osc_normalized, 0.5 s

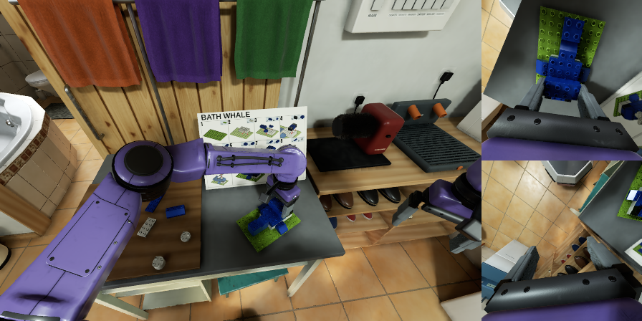R 350 -376 237, 0 0 -100, 50 86 0, 94. L 495 -92 76, -1 0 -100, 78 62 0, 62. Base. Camera 132 6 635, 71 5 -70, 7 -100 0

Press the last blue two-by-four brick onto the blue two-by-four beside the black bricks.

[0.000, 0.000, 0.000, 0.000, 0.000, 0.000, -1.00, -0.002, 0.001, -0.092, 0.000, 0.000, -0.007, -0.12, 0.000, 0.000, 0.000]
